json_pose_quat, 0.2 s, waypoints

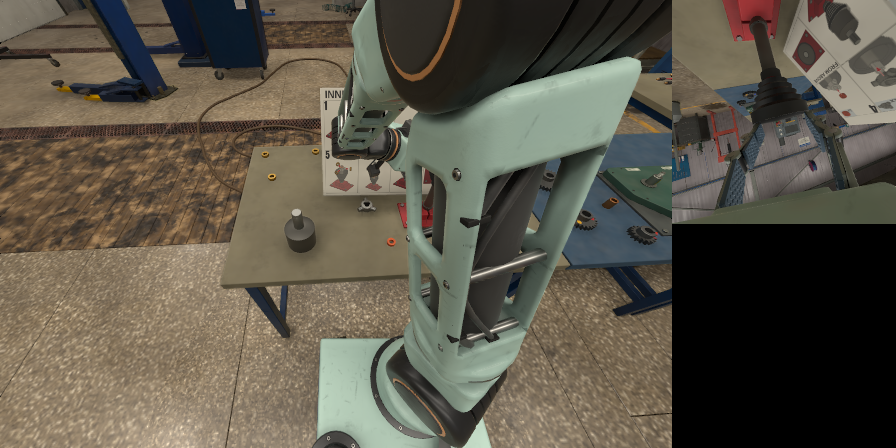R 477 -130 232, 34 -86 -38, 93 36 0, 72. Base. Head 0 53. Camera -6 135 589, 61 0 -79, 0 -100 0
{"arm": {"position": [0.477, -0.130, 0.232], "rotation": [0.462, 0.469, 0.685, -0.313], "gripper": 0.072}, "base": [0.000, 0.000, 0.000], "head": [0.000, 0.918]}

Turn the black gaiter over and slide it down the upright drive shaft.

{"arm": {"position": [0.477, -0.131, 0.208], "rotation": [0.458, 0.469, 0.688, -0.312]}}
